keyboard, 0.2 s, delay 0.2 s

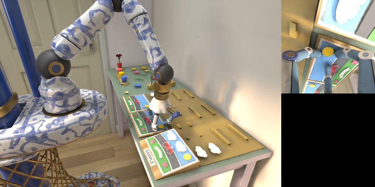R 64 465 623, -6 99 8, -99 -5 -13, 38, tips 0 -27 132, 23 13 132, -23 13 132. Base. Camera 470, -1 44 90, 100 3 0

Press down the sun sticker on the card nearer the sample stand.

> r5
